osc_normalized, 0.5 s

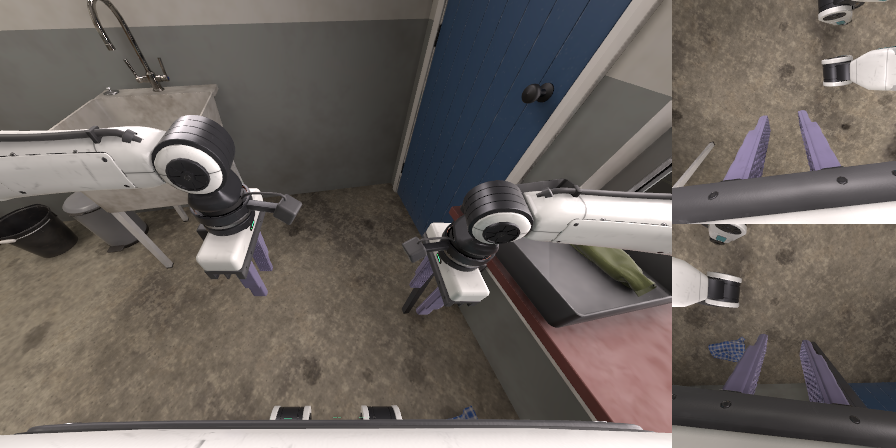R 344 -178 822, 2 6 -100, 100 3 3, 46. L 350 138 892, 0 0 -100, -100 0 0, 40. Base. Head 0 49. Camera 148 0 1276, 66 0 -75, 0 -100 0

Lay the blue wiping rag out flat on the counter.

[0.161, 0.307, -0.117, 0.216, -0.085, 0.027, 0.28, 0.000, 0.000, 0.000, 0.000, 0.000, 0.000, 0.38, 0.000, 0.000, 0.000, 0.000, 0.000]
